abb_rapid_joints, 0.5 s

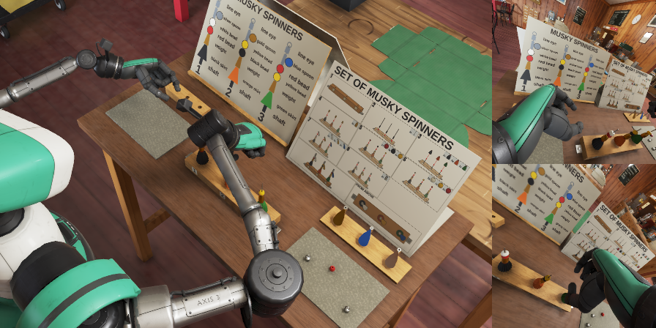R joints 85 31 -79 104 -131 87 -108, 524 -30 188, 0 0 -100, 100 -2 0, 11, tips 17 28 107, 17 66 108, 6 44 74, -10 40 66, -22 39 60. L joints 17 60 -12 99 101 -41 27, 542 258 177, 12 -86 -50, -99 -13 0, 14, tips 15 -27 124, 15 -68 126, 6 -43 74, -10 -40 66, -21 -39 60. Torso joints 311. Base. Camera -10 -590 1181, 42 43 -80, 72 -69 1
T_ROB_R: MoveAbsJ [84.8,30.6,-78.8,104.1,-131.1,86.8,-108.3], vmax, fine, tool0;
T_ROB_R: g_MoveTo 11.3;
T_ROB_R: Set_thumb [17.0,28.3,106.6];
T_ROB_R: Set_index [17.4,65.7,108.0];
T_ROB_R: Set_middle [6.3,43.5,74.0];
T_ROB_R: Set_ring [-9.7,40.3,66.0];
T_ROB_R: Set_little [-21.5,38.7,59.6];
T_ROB_L: MoveAbsJ [16.9,59.9,-11.6,99.2,101.4,-41.2,26.9], vmax, fine, tool0;
T_ROB_L: g_MoveTo 14.1;
T_ROB_L: Set_thumb [14.7,-26.5,124.2];
T_ROB_L: Set_index [15.0,-67.8,125.6];
T_ROB_L: Set_middle [6.3,-43.4,74.4];
T_ROB_L: Set_ring [-10.0,-39.9,65.7];
T_ROB_L: Set_little [-21.3,-38.9,59.7];
Set_torso [311.1];
Set_base [0.0,0.0,0.0];

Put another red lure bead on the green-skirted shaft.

T_ROB_R: MoveAbsJ [80.7,49.2,-75.2,110.6,-129.9,81.7,-113.8], vmax, fine, tool0;
T_ROB_R: g_MoveTo 11.6;
T_ROB_R: Set_thumb [16.9,28.4,106.6];
T_ROB_R: Set_index [17.2,65.7,107.9];
T_ROB_R: Set_middle [6.3,43.8,73.7];
T_ROB_R: Set_ring [-9.8,40.6,65.4];
T_ROB_R: Set_little [-20.9,38.7,59.6];
T_ROB_L: MoveAbsJ [16.8,59.7,-11.7,99.1,101.4,-41.1,26.7], vmax, fine, tool0;
T_ROB_L: g_MoveTo 14.0;
T_ROB_L: Set_thumb [14.8,-26.5,124.3];
T_ROB_L: Set_index [14.6,-66.8,125.5];
T_ROB_L: Set_middle [6.2,-43.4,74.1];
T_ROB_L: Set_ring [-10.0,-40.0,65.5];
T_ROB_L: Set_little [-21.4,-39.3,59.3];
Set_torso [312.5];
Set_base [0.0,0.1,0.0];
